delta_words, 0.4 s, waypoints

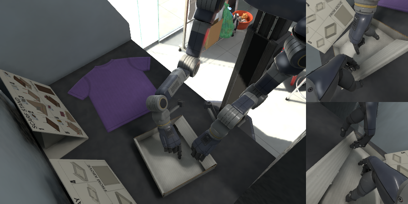R 49 965 435, 0 100 -1, 46 -1 -89, 72, tips 15 -13 122, 15 103 125, 6 44 75, -10 40 66, -21 39 60. L 173 925 406, 18 98 9, 87 -20 45, 37, tips 15 -21 125, 21 -71 126, 4 -74 125, -12 -74 122, -27 -76 109. Base. Camera 1738, -3 82 58, 100 4 0

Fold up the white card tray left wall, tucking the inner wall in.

R down 11 away 2 tipaway 1 close 15t499509502i500488503m500500500r500500499l500500500 L right 3 down 17 tipaway 3 tipright 6 open 2t500500500i500497500m500500500r500500500l500500500 B500500500
